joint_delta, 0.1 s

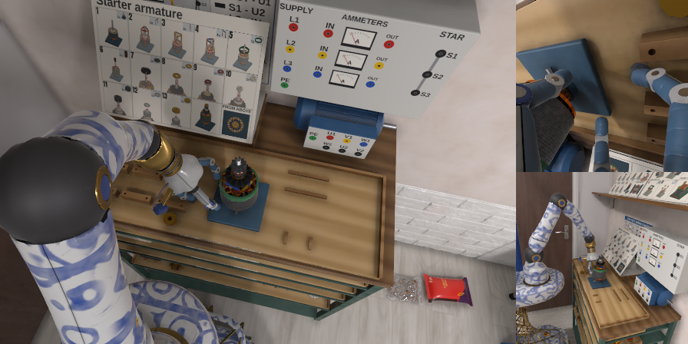R joints -14 22 4 122 -39 44 2, 447 13 46, 11 -40 -91, 71 67 -21, 76, tips 0 -46 147, 40 22 147, -40 23 147. Torso joints 506. Base. Camera 120 -158 797, 48 7 -87, 22 -97 4

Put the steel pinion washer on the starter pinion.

R499497500499499505499501i502501501m500500500 B500500500
